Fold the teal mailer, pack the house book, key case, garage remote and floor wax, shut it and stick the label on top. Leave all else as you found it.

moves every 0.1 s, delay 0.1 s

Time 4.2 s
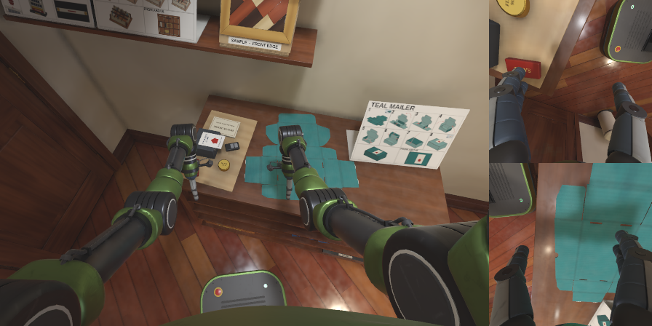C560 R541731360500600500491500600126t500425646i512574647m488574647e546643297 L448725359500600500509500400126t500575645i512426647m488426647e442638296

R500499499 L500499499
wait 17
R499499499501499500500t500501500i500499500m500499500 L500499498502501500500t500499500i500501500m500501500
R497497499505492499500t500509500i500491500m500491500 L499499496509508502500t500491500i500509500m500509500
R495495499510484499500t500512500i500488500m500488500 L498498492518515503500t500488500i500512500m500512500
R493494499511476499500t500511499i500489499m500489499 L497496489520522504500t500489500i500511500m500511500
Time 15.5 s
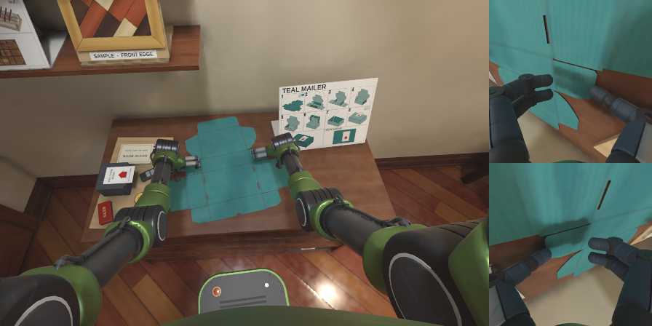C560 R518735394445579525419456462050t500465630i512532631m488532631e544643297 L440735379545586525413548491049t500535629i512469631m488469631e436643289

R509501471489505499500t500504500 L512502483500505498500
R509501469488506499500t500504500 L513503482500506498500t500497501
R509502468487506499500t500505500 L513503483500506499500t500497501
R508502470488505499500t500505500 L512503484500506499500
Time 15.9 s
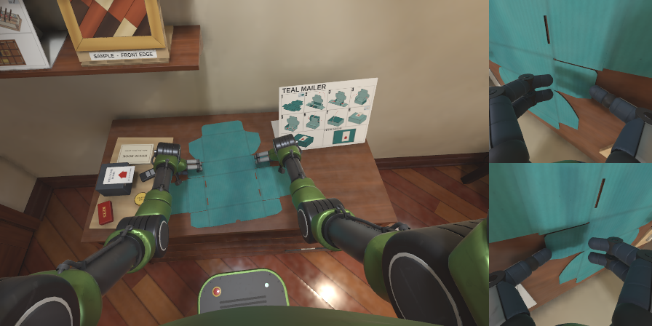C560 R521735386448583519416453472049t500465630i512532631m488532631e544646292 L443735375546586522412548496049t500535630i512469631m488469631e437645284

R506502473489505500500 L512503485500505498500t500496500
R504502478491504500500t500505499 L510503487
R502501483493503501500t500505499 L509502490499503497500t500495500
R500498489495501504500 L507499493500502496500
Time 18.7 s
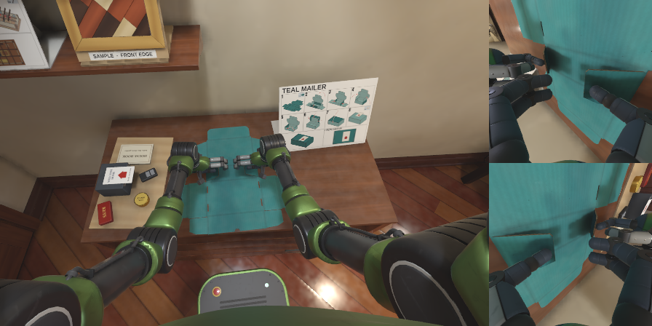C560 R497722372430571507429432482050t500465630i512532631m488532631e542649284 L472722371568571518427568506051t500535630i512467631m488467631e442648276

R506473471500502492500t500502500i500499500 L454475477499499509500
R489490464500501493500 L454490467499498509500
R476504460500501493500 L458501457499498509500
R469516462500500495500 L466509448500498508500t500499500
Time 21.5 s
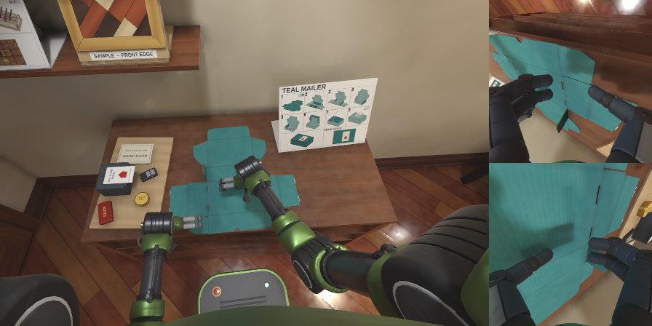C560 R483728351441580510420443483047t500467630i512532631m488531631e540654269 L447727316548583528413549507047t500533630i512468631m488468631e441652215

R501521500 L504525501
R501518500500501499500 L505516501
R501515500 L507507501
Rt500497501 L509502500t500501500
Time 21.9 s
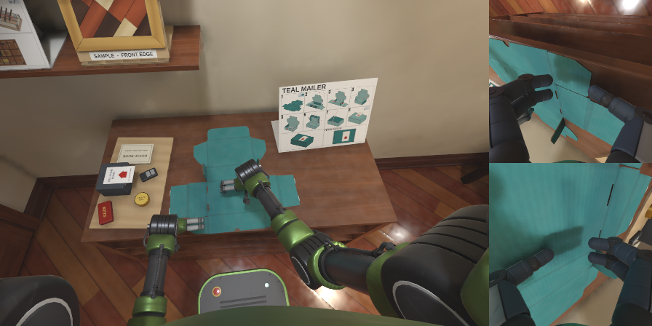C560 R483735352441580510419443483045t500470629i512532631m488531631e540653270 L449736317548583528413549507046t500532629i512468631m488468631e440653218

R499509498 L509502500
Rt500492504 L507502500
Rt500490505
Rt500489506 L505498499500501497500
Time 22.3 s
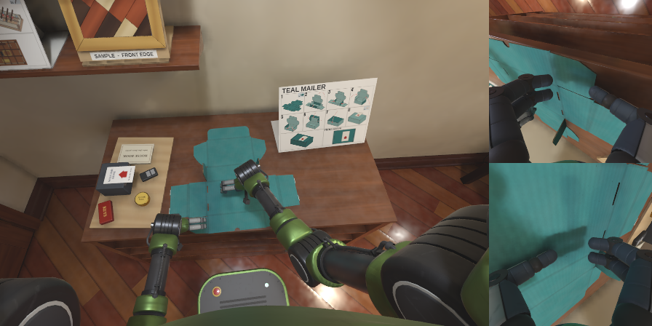C560 R484736353443582510418445483041t500474626i512532631m488531631e539653272 L450736317547584528412547507049t500534629i512468631m488468631e440653219

Rt500488506 L504493499500502493500t500498502
Rt500487506 L504485499501503489500
Rt500486507 L505478500501503487500t500495501
Rt500485507 L510473501501503490500t500492499
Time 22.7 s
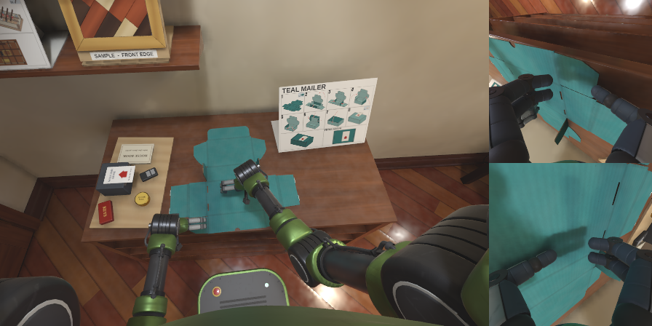C560 R484736353444582511418445483042t500473626i512532631m488531631e539653272 L451734317552581527415552508053t500538631i512469631m488468631e440653219

Rt500484507 L516470502t500491499
R500509497t500483506 L524471503t500491498
R500509497t500482506 L529473504500500499500t500499499
L535479504500499502500t500502500
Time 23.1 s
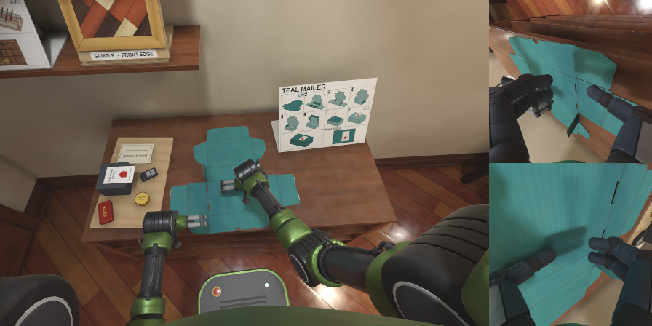C560 R483736353443582511418445483043t500472628i512532631m488531631e539653272 L455724317559576527419558510045t500530630i512469631m488468631e441652217

Rt500480507 L539485505500498504500t500503500
Rt500479507 L542494505500499502500
Rt500478507 L542502505500501498500
Rt500478506 L539512505500502493500
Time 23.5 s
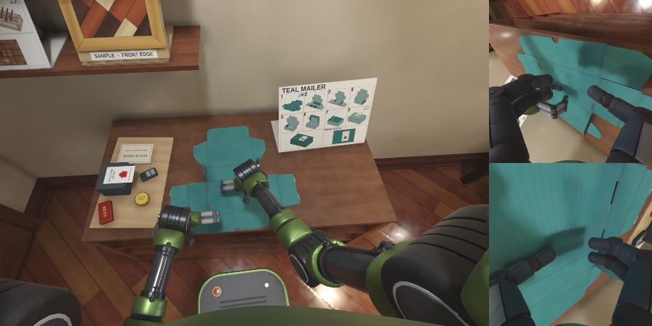C560 R483735353443582511418445483043t500471628i512532631m488531631e539653272 L467719318556578528417556509047t500532630i512469631m488468631e435653218

Rt500478506 L535520504501503490500
Rt500477506 L528526503501503488500
L521529502501503488500
L513526502501503491500
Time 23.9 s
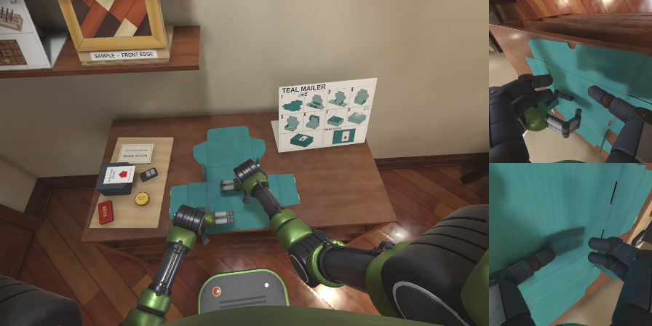C560 R483735353443582511418445483044t500471629i512532631m488531631e539653272 L480724319563573526423563512047t500533630i512469631m488468631e433653222

Rt500476505 L507521501501502494500
L503513501
Rt500475505 L500504501499500499500
Rt500475505 L493488501496500501500
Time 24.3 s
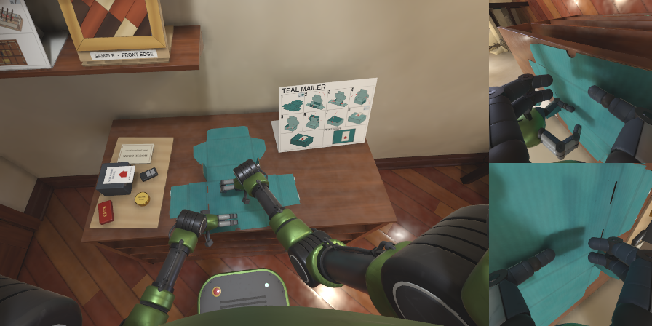C560 R483735353443582511418445483044t500470629i512532631m488531631e539653272 L483731319570567525429569514047t500533630i512469631m488468631e434654225

L484472501493499503500
Rt500475505 L475462500492499504500
L470459499492499505500
R501511498499499502500t500474505 L465461498494499505500
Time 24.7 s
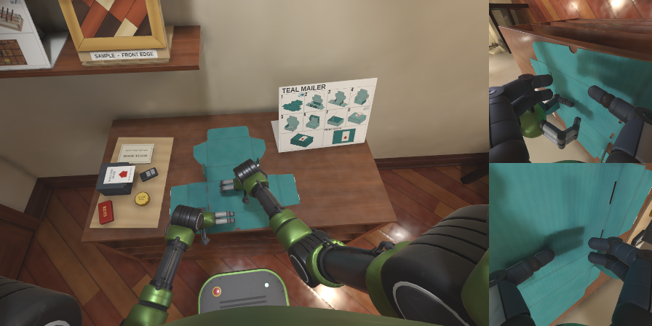C560 R483735353443582511418445483045t500470629i512532631m488531631e539653273 L479725319568570522427568510047t500533630i512469631m488468631e435654224

Rt500474504 L464465498495499506500
L472476498
hold
L495496500
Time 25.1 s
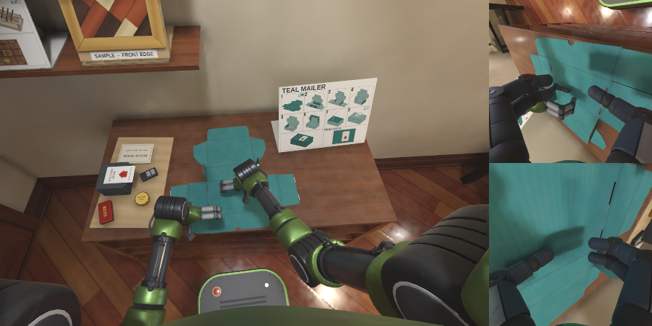C560 R483735353443582511418445483046t500469628i512532631m488531631e539653273 L468713319564575519424564505047t500533630i512469631m488468631e438654222

hold
hold
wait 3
L500501503
L500502505
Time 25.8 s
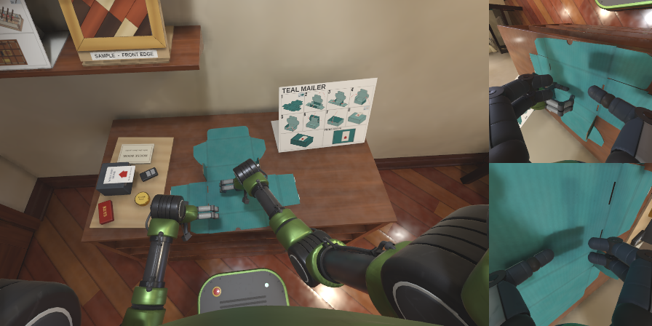C560 R483735353443582511418445483046t500469628i512532631m488531631e539653273 L467712318563575518423564505047t500533630i512469631m488468631e438654222

hold
hold
hold
hold
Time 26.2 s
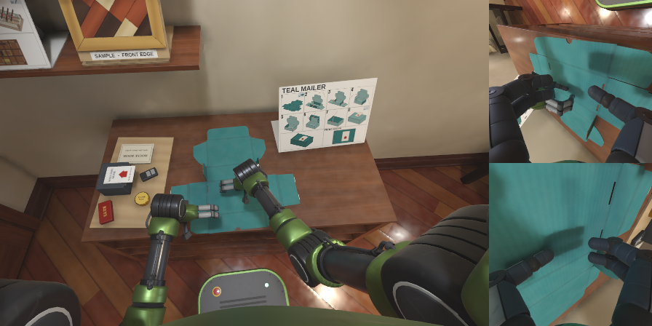C560 R483735353443582511418445483046t500469628i512532631m488531631e539653273 L466712319563575518423564505047t500533630i512469631m488468631e438654223

L489510499502499504500
L477519498503498507500
L467527496504497510500
L464529496505497511500
L464529496505497511500
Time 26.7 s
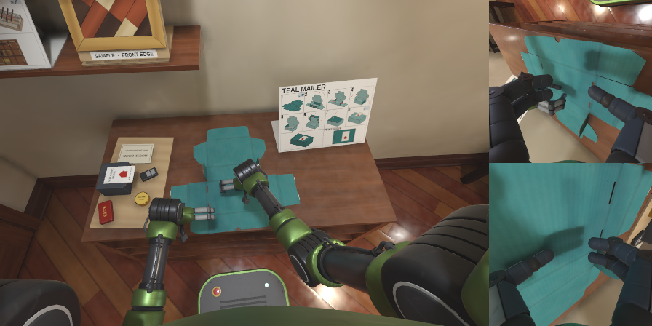C560 R483735353443582511418445483046t500469628i512532631m488531631e539653273 L459718319557579522419558505047t500533630i512469631m488468631e439653220

L468529496505497510500
L479531498503497507500
L491533500
L499531501
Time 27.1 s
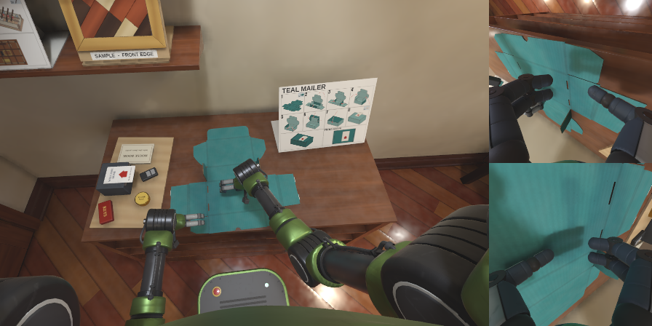C560 R483735353443581511418445483046t500469628i512532631m488531631e539653273 L449727318549582528414550506047t500533630i512469631m488468631e441653218

L503526502500500501500
L505517502
L508508502500500501500
L509503501
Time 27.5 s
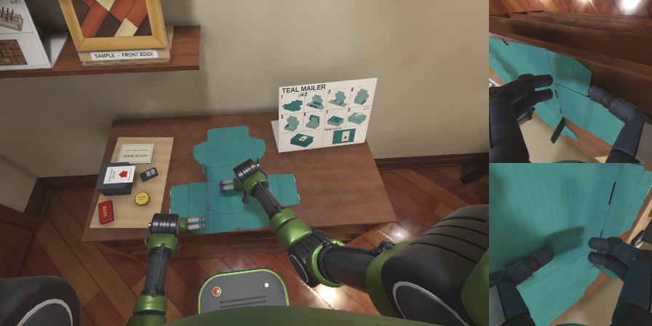C560 R483735353443582511418445483046t500469628i512532631m488531631e539653273 L449736318548583528413549505047t500532629i512469631m488468631e440653220

L509502501
L507502501
R502512498 L506502501
L505498501500501496500
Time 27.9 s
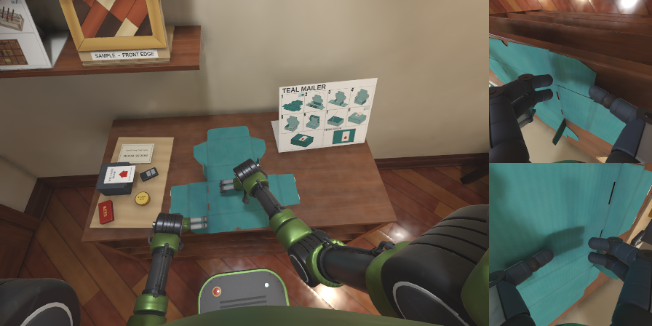C560 R483735354443582511418445483046t500468628i512532631m488531631e539653273 L451736318547584529412547506048t500534629i512469631m488468631e439653220

Rt500476505 L505493501500502493500t500498502
L505486501501503489500
L506479501502504487500t500495501
L510473502t500493499
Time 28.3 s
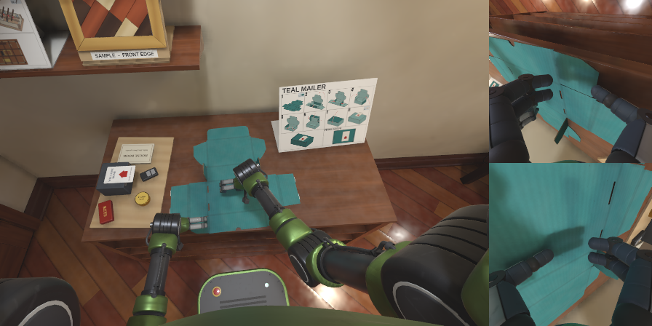C560 R483735354443582511418445483046t500468628i512532631m488531631e539653273 L452734318551581528415552507052t500538631i512469631m488468631e440653220

Rt500477505 L516470503501502494500t500491499
L524470505t500491498
L530473505499500499500t500498499
L535479505499499502500t500502499
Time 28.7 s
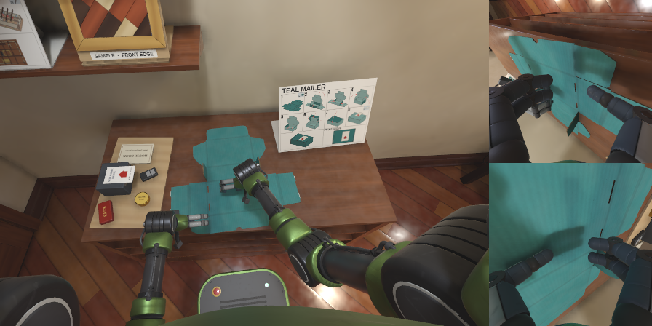C560 R483735354443582511418445483047t500468628i512532631m488531631e539653273 L456724318558576528419558510045t500530630i512469631m488468631e440652217

Rt500478505 L539486506499499504500
L542495506500500502500
L542503506500501498500
L540513505501502493500
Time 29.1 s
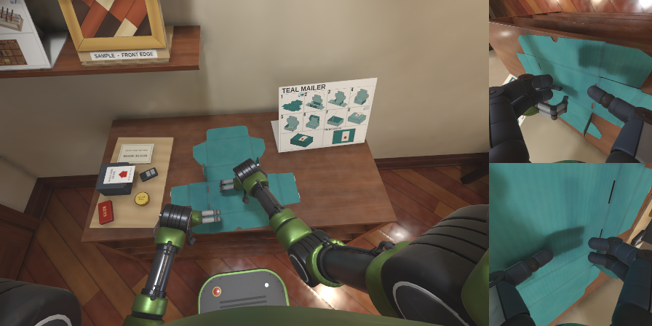C560 R483735354443582511418445483047t500468628i512532631m488531631e539653273 L468719319556578528417556508047t500532629i512469631m488468631e435653219

L535520504501503490500
Rt500479506 L528526503501503488500
L521528503501503488500
L513527502501502491500
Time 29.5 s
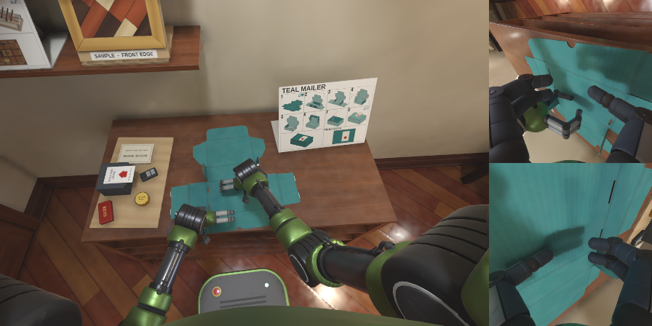C560 R483735354443582511418445483047t500468628i512532631m488531631e539653273 L480724320563573527423563511047t500532629i512469631m488468631e433654223

R501512496 L507522501501502494500
L503513501
Rt500479506 L500504501499500499500
L492488501496499501500
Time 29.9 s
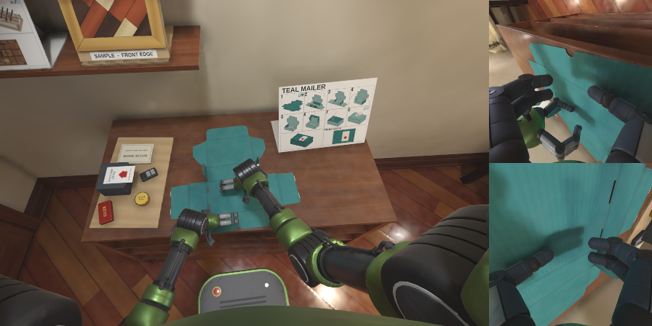C560 R483735354443582511418445483046t500469628i512532631m488531631e539653272 L484732320570567526429569513047t500532629i512469631m488468631e434654226

L484472500493499503500
L475462499492499504500
L470459499492499505500
L465461498494499505500
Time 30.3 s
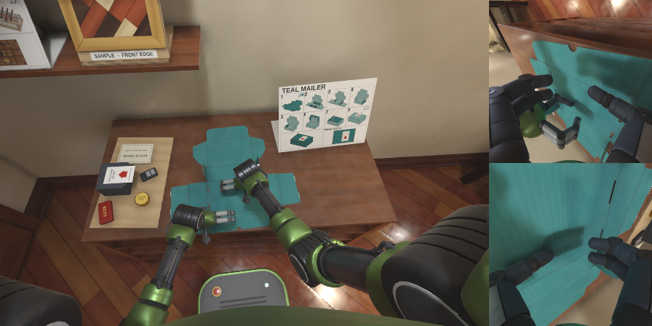C560 R483735354443582511418445483046t500469628i512532631m488531631e539653272 L480725320568570523427568509047t500532629i512469631m488468631e435654225

L464465497495499506500
L472476497
hold
hold
